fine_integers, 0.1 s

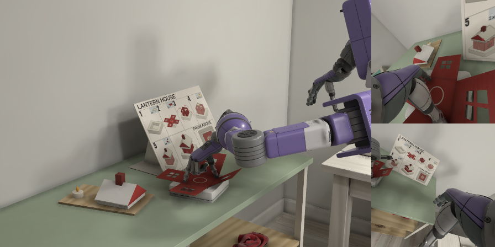R 354 -20 273, 0 0 -100, 100 0 0, 96, tips 15 -12 123, 21 106 124, 4 106 125, -13 107 122. L 518 411 50, 1 0 -100, -30 -95 0, 71, tips 15 11 123, 15 -106 123, 6 -44 74, -10 -40 66. Base. Camera -776 1447 725, 77 -58 -28, -60 -80 -1
35441,-1989,27302,-22212,-22204,6,9600,1494,-1201,12307,2112,10563,12425,394,10631,12533,-1255,10666,12163,51788,41072,4953,-31058,4722,-105,7069,1500,1070,12349,1524,-10638,12344,613,-4359,7406,-1001,-3982,6555,0,0,0

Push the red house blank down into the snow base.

35464,-1987,27306,-22211,-22201,-4,9600,1492,-1200,12307,2112,10562,12425,393,10631,12533,-1256,10666,12164,51743,41015,4814,-31047,4724,-76,7211,1596,1326,12245,1538,-10542,12387,614,-4361,7416,-1004,-3981,6565,13,27,0
